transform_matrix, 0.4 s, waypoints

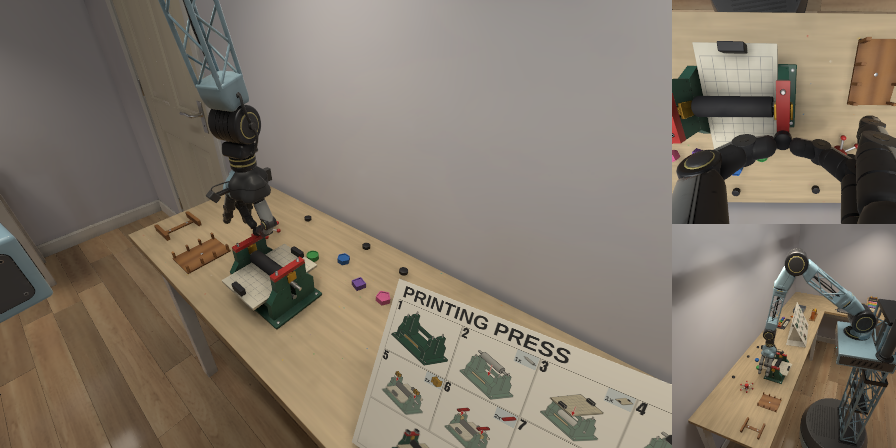R 597 79 146, 0 0 -100, 18 98 0, 15, tips 0 -21 158, 30 105 172, 0 17 161, -30 98 175. Base. Camera 148 -519 640, 66 50 -56, 58 -81 -3
matrix: -0.984 0.180 0.005 0.597 0.180 0.984 0.000 0.079 -0.004 0.001 -1.000 0.146; gripper: 0.015; thumb: 0.000 -0.021 0.158; index: 0.030 0.105 0.172; middle: 0.000 0.017 0.161; ring: -0.030 0.098 0.175
base: 0.000 0.000 0.000

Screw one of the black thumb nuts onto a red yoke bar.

matrix: -0.420 0.907 0.000 0.597 0.907 0.420 0.000 0.079 0.000 0.000 -1.000 0.144; gripper: 0.001; thumb: 0.000 -0.015 0.155; index: 0.030 0.108 0.170; middle: 0.000 0.008 0.157; ring: -0.030 0.098 0.176
